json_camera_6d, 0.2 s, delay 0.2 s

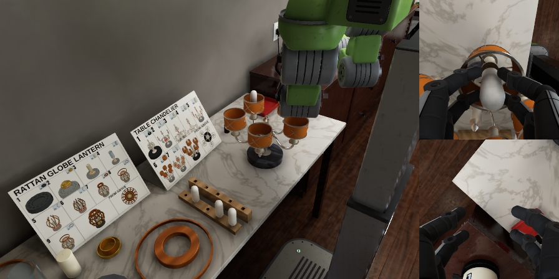R 540 -372 1428, 8 81 58, -99 11 -2, 60, tips 19 -38 147, 18 38 147, -18 38 146, -18 -38 147. L 357 -180 1331, 7 82 57, 73 35 -59, 19, tips 18 18 147, 18 -18 147, -18 -17 147, -18 18 147. Base. Camera 923, -8 -81 -58
{"right": {"position": [0.540, -0.372, 1.428], "rotation": [0.085, 0.572, -0.816, -0.993, 0.114, -0.024], "gripper": 0.060, "thumb": [0.019, -0.038, 0.147], "index": [0.018, 0.038, 0.147], "middle": [-0.018, 0.038, 0.146], "ring": [-0.018, -0.038, 0.147]}, "left": {"position": [0.357, -0.180, 1.331], "rotation": [0.678, -0.453, 0.580, 0.733, 0.346, -0.586], "gripper": 0.019, "thumb": [0.018, 0.018, 0.147], "index": [0.018, -0.018, 0.147], "middle": [-0.018, -0.017, 0.147], "ring": [-0.018, 0.018, 0.147]}, "base": [0.000, 0.000, 0.000]}

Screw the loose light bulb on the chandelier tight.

{"right": {"position": [0.540, -0.372, 1.428], "rotation": [0.085, 0.573, -0.815, -0.993, 0.115, -0.023], "gripper": 0.060, "thumb": [0.019, -0.038, 0.147], "index": [0.018, 0.038, 0.146], "middle": [-0.018, 0.038, 0.146], "ring": [-0.018, -0.038, 0.147]}, "left": {"position": [0.357, -0.181, 1.329], "rotation": [-0.055, -0.570, 0.820, 0.996, -0.090, 0.004], "gripper": 0.020, "thumb": [0.018, 0.018, 0.147], "index": [0.018, -0.018, 0.147], "middle": [-0.018, -0.017, 0.147], "ring": [-0.018, 0.017, 0.147]}, "base": [0.000, 0.000, 0.000]}
